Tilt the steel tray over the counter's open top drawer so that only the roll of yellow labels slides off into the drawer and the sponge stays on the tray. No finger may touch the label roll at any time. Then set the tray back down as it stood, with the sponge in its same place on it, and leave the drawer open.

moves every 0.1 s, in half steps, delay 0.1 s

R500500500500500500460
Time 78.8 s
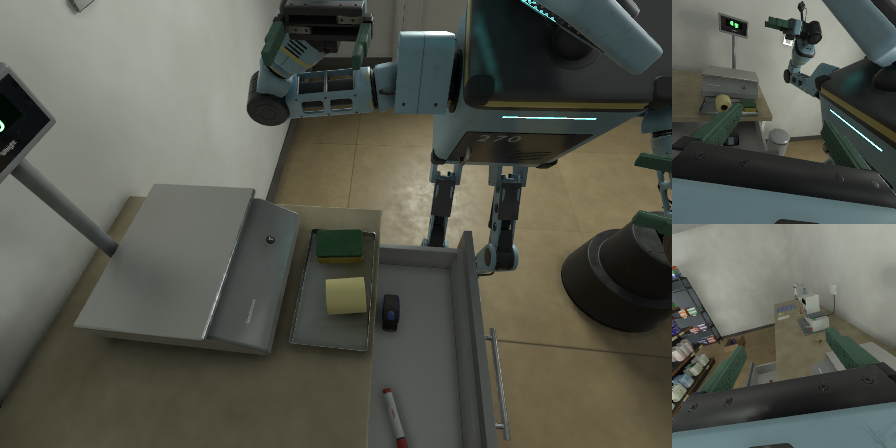C554 R488560358481508402402500519110e454616426 L601598334411506545545501589110e674660343

R500502500502500501460
R499506497503500499460
R497518491509500499460
R493534483518500497460
R491548476526498496460
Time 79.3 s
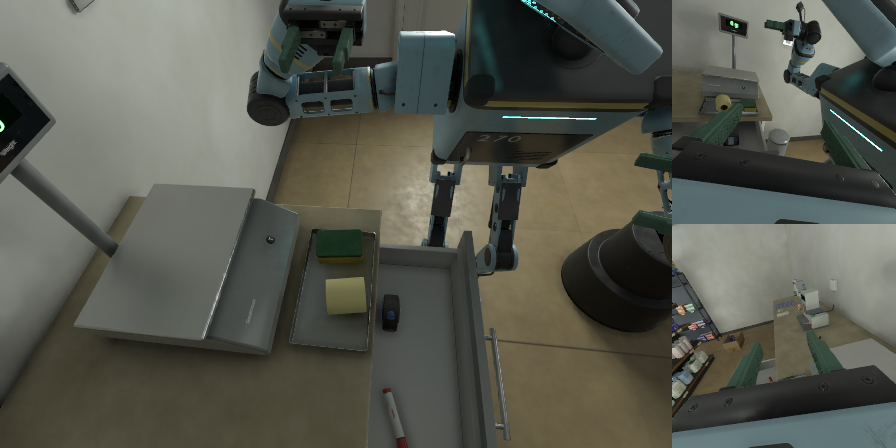C554 R488563357481513403402500519054e454616425 L601598334411507545545501589110e674660343

R488560471531498495500
R485570468535498494500
R485572468537498495500
R484572470539498495500
R486572471539498495500
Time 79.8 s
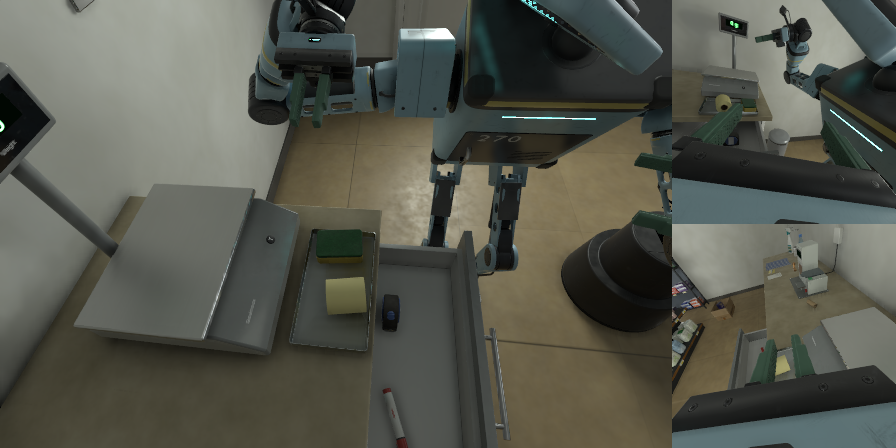C554 R484580349484543411401499517022e454617426 L601598334411507545545501589110e674660343

R486572471538498493500
R486570471538498493500
R486570471538498493500
R486570471537500495500
R485568472537498495500
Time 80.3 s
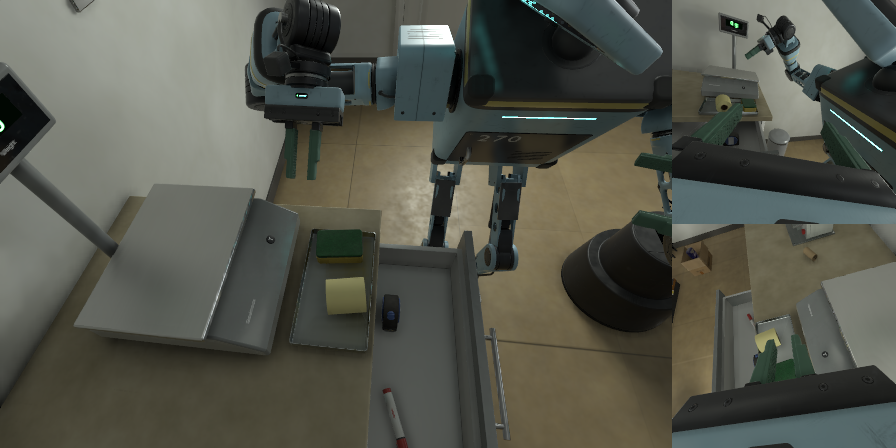C554 R480599341489572432401499514022e453610427 L601598334411507545545501589110e674660343

R485568472537498495500
R485568472537498495500
R487566473537498495500
R487566473537498495500
R487566473537498495500
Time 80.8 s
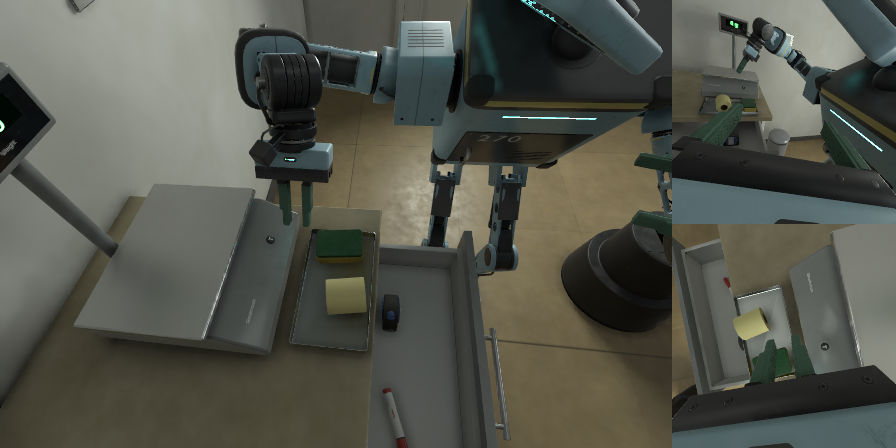C554 R477618334494592461401498512022e455591426 L601598334411507545545501589110e674660343

R487564473538498493500
R487562473536498492500
R489556476531498495500
R489548480526498498500
R493532487518500497500
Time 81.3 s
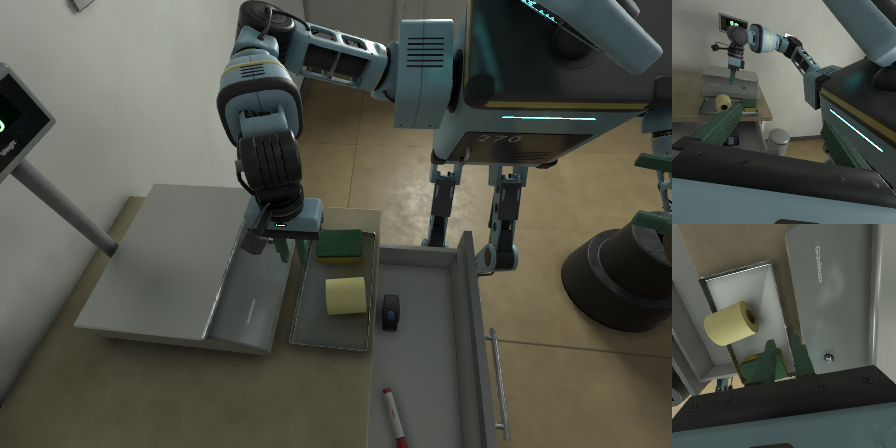C554 R473634327499600493401500510022e462575409 L601598334411507545545501589110e674660343

R495516494511500499500
hold
R500500500500500500500
hold
hold
R500510500
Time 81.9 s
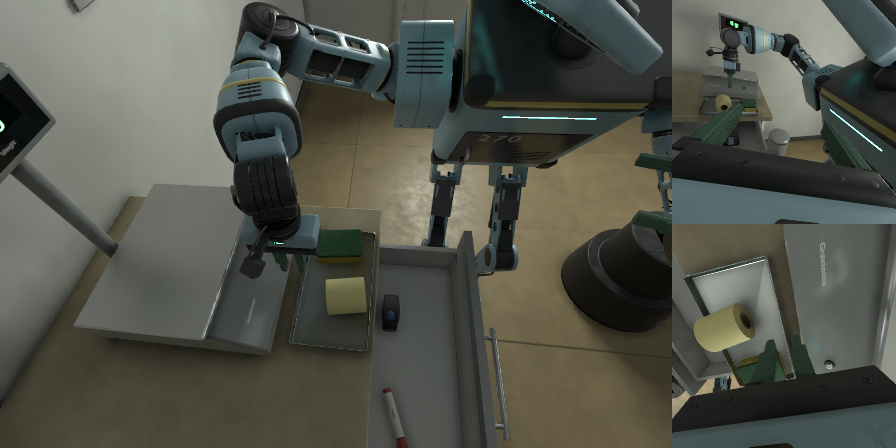C554 R473637326500600500400500510022e465574402 L601598334411507545545501589110e674660343

R500520500
R502536501
R504550501500502500500
R504556501
R501552503
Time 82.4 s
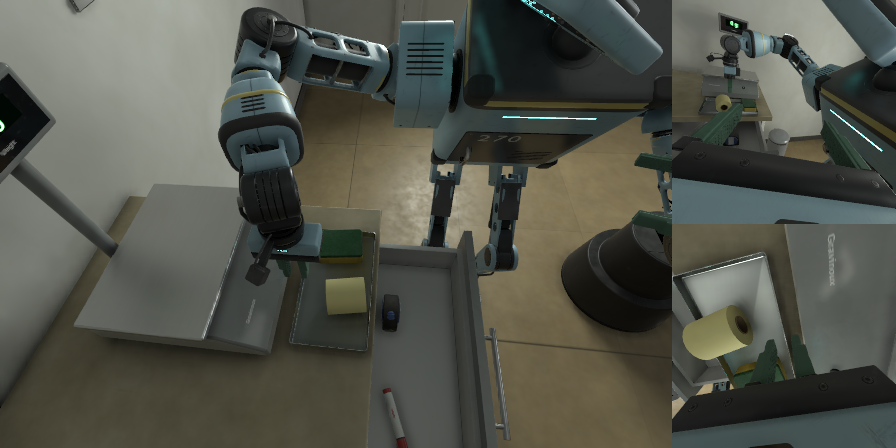C554 R473645326500600500401500511022e464576401 L601598334411507545545501589110e674660343

R501542503
R502534501
R501526498
R500522500
R500516500
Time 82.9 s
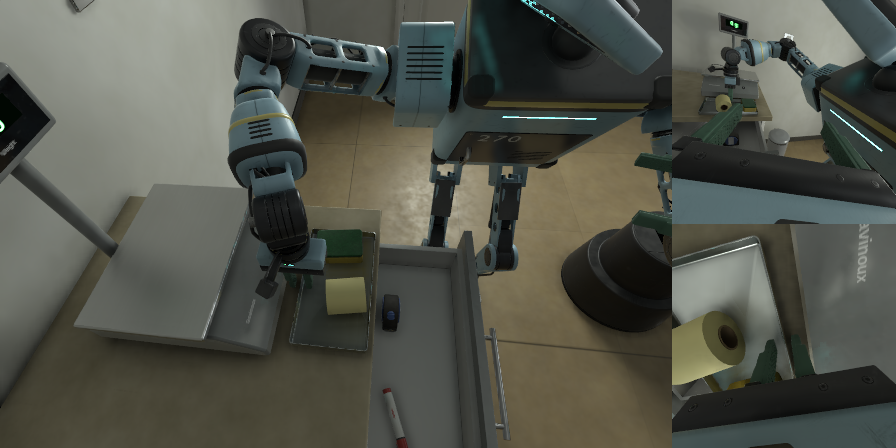C554 R473655326500600500401500511022e463579400 L601598334411507545545501589110e674660343

R500512500
hold
R500504500500502500479
hold
hold
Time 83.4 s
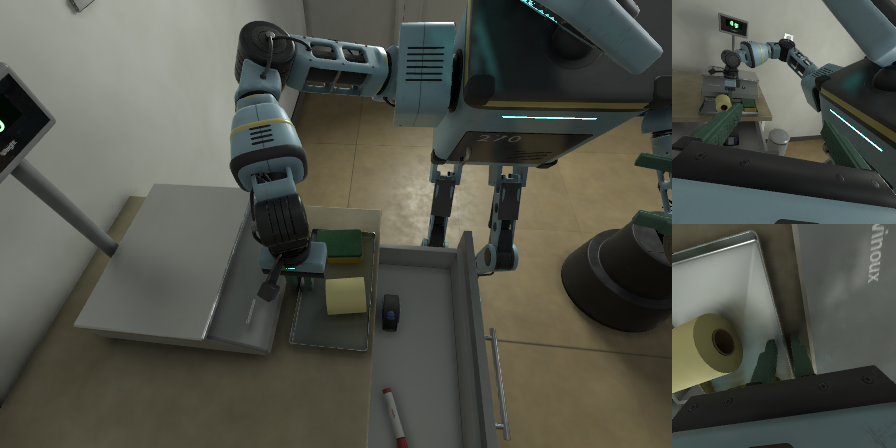C554 R474658326500600500401500511013e463580399 L601598334411507545545501589110e674660343

hold
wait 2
R498500499
R498496499501500498500
R498488499
R502480501501500498500
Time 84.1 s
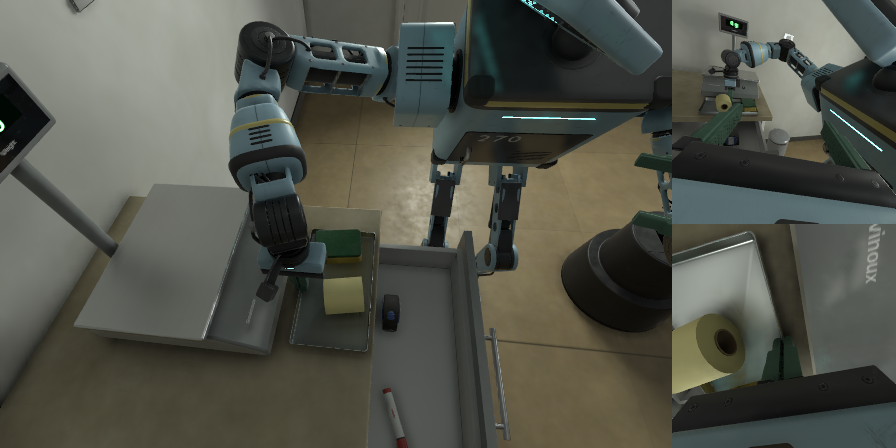C554 R473657326500600500401500512003e462580400 L601598334411507545545501589110e674660343

R506474500499500496500
R508476500
R518482502499500496500
R532490504
R547496502
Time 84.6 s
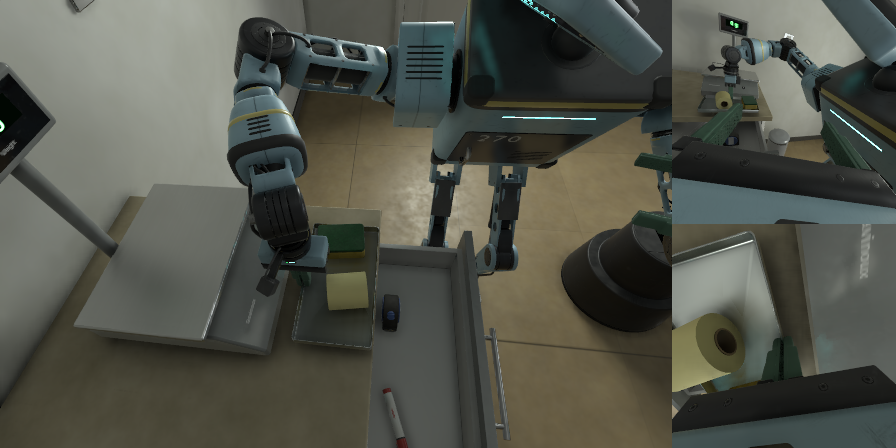C554 R476653327502600500401502512003e463579400 L601598334411507545545501589110e674660343

R561498504
R570498505
R574498504499500496500
R575500507
R577502507
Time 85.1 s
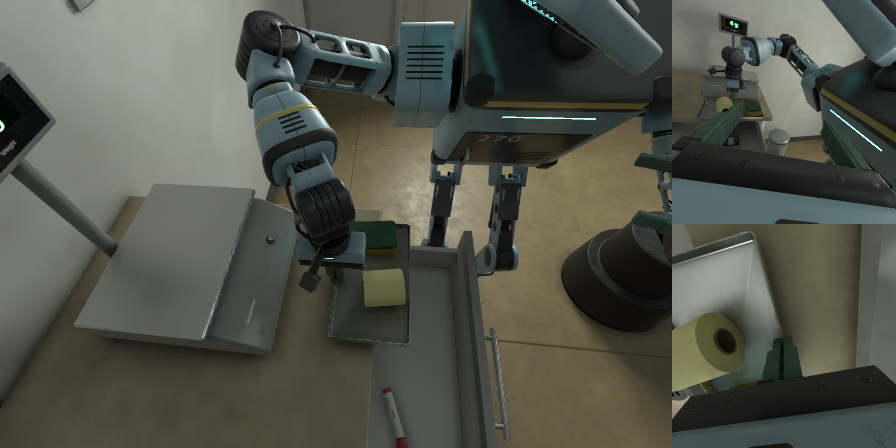C554 R493653328502600500401502512003e465575397 L601598334411507545545501589110e674660343

R579502510499504497500
R578502512499510497500
R581504517501520498500
R580506520501526496500e536466471
R575506523501530496500e530474476
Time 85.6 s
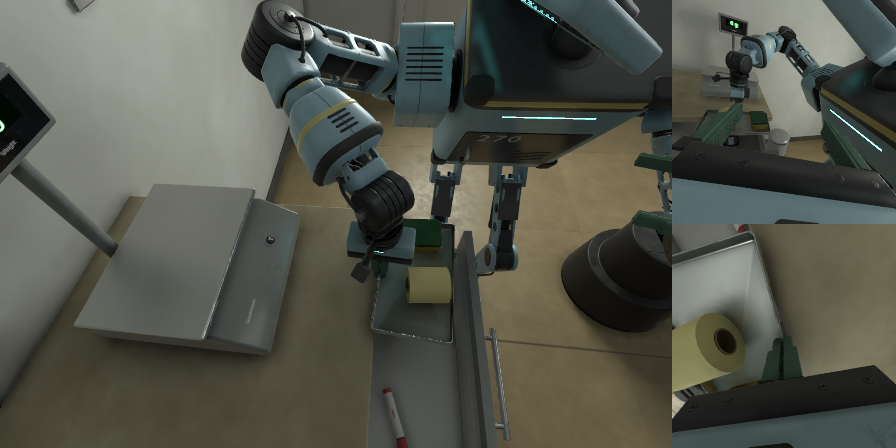C554 R514654331502600500403502523003e472569390 L601598334411507545545501589110e674660343

R564506522501532496500e515498478
R550508520501532496500e501514484
R535506515499532497500e497516489
R525504514499530497500e500508494
R515504511499524497500e503500497
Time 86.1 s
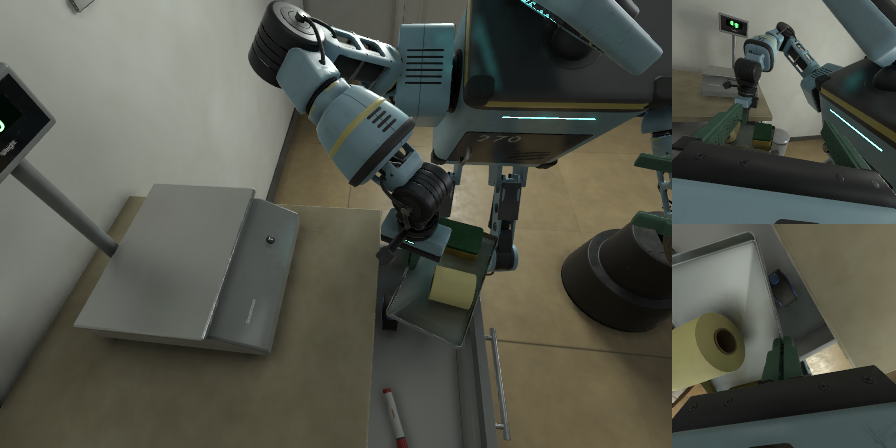C554 R528656336502600499414502550003e477567385 L601598334411507545545501589110e674660343

R508502507499514497500e500502500
R505500504496508499500e496510501
hold
hold
hold
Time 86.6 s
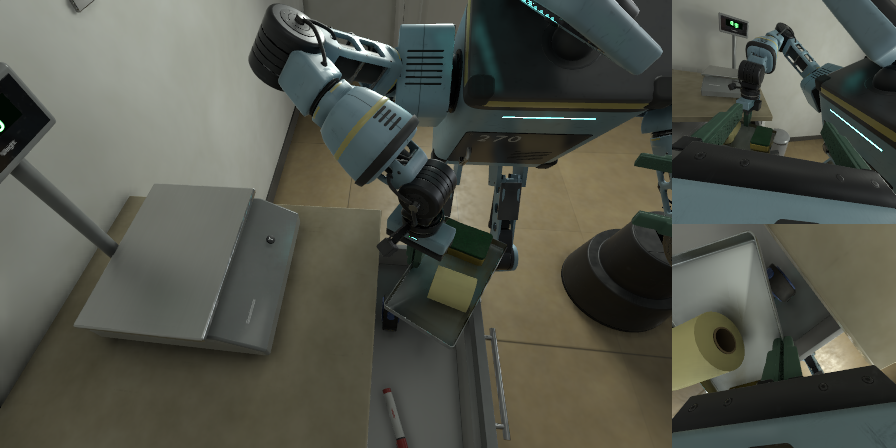C554 R530657338502600498419503559003e476568384 L601598334411507545545501589110e674660343

R500500500487500509500e497502501
R500502500477500514500e500504500
R500498500493500502500
R500494500517500484500
R499492497536500471500
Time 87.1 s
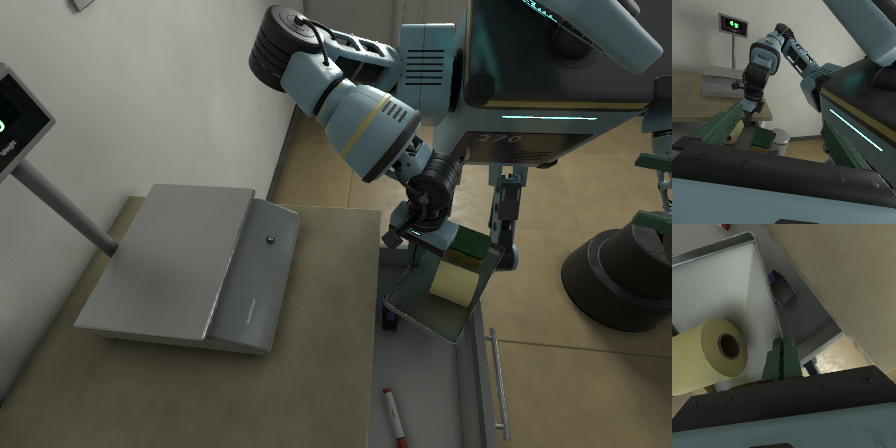C554 R530657338498600493419502559003e476568384 L601598334411506545545501589110e674660343

R499492497544498466500
R499490496549498463500
R499490496546500466500
R499492496530500478500
R500496500506500494500
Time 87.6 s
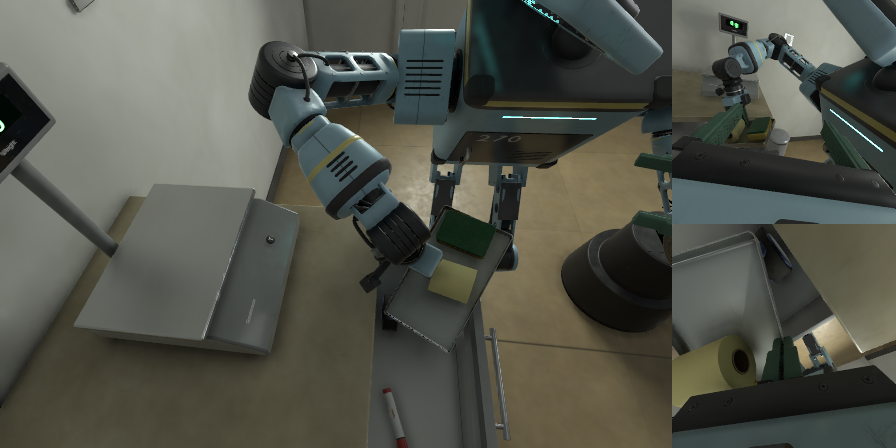C554 R529655337526590534419502559003e473579379 L601598334411507545545501589110e674659343

R501502503477502514500
R503504503458502529500
R503502503466500521500
hold
hold
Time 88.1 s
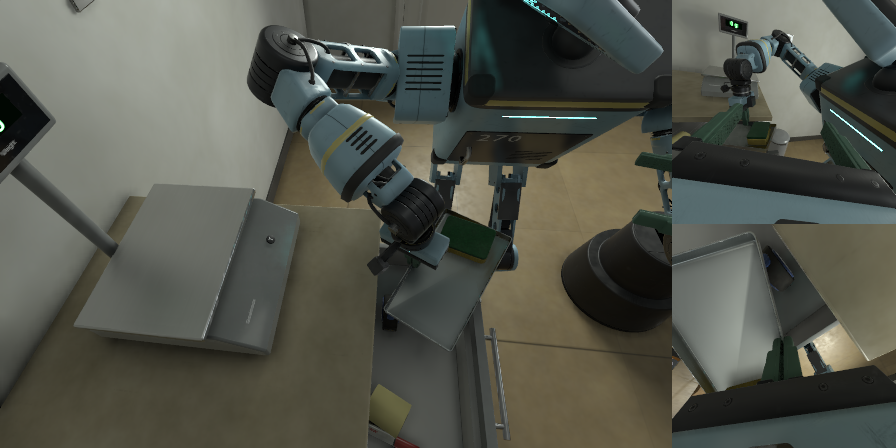C554 R530656338514598515419503559003e473574382 L601598334411506545545501589110e674659343

hold
hold
R502498501500500500500
hold
hold
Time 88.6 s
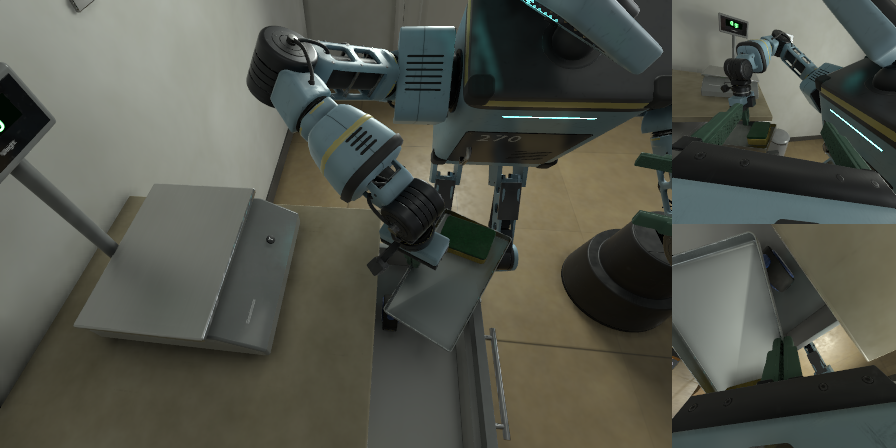C554 R530656338514598515419503559003e473574382 L601598334411507545545501589110e674660343

R499498502497500501500
R496496501492498504500
R490492497487494509500
R479490493484488510500
R461488490484480510500
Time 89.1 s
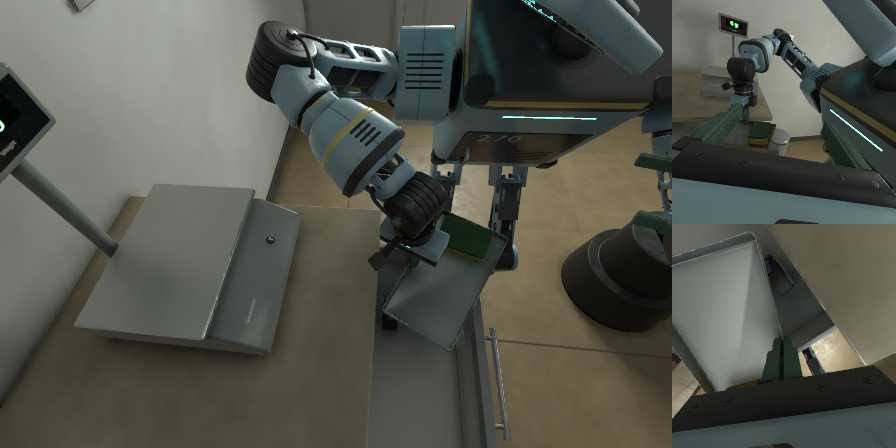C554 R528655337509599509417502556003e473573383 L601598334411507545545501589110e674660343

R442490486484472510500
R424494481487468507500
R415496478491468503500
R409498476495468503500
R409500476497468501500
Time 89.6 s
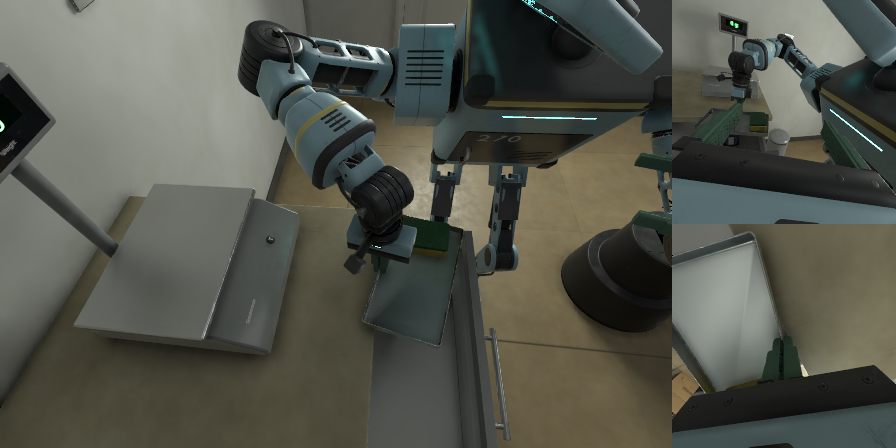C554 R510654332502600499405502531003e467576392 L601598334411506545545501589110e674660343

R412500479500472500500
R415500482500478500500
R418502487500486500500
R421502490
R427500492
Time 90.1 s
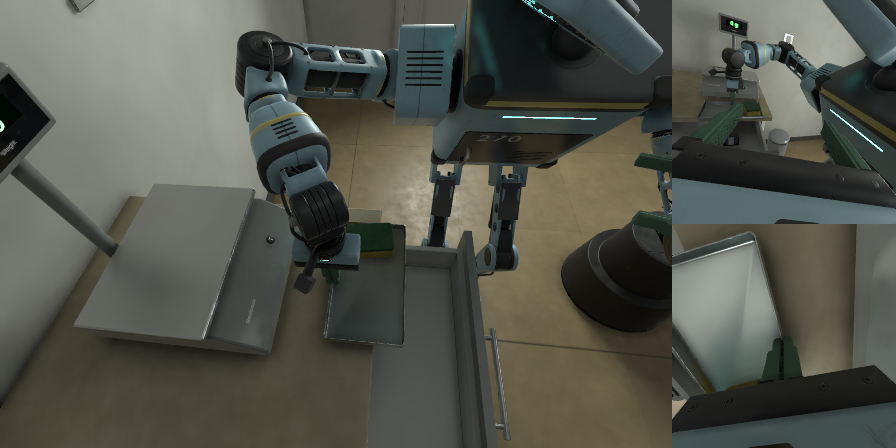C554 R487654328502600500401502511003e462583399 L601598334411507545545501589110e674660343

R439500496
R453500498
R469502499499500502500
R484506497
R494508498
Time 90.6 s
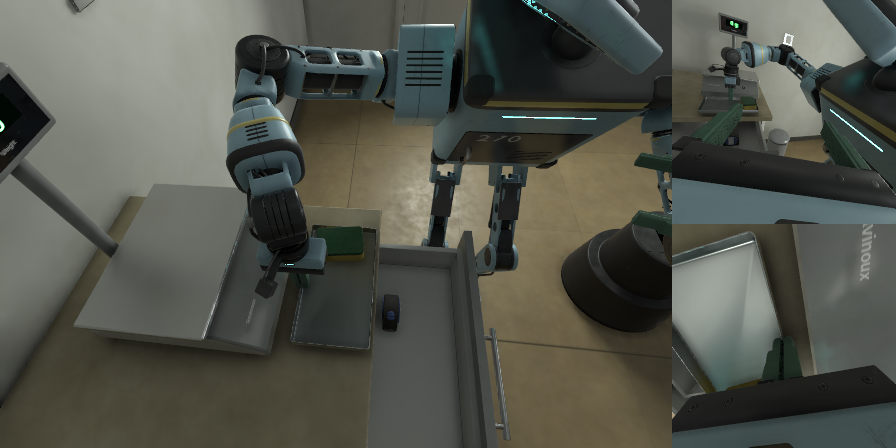C554 R474655326501600500401502511003e460586401 L601598334411507545545501589110e674660343

R500508500500500500500
R502506501
R502506501500500500500
R500506500
R500504500502500501500
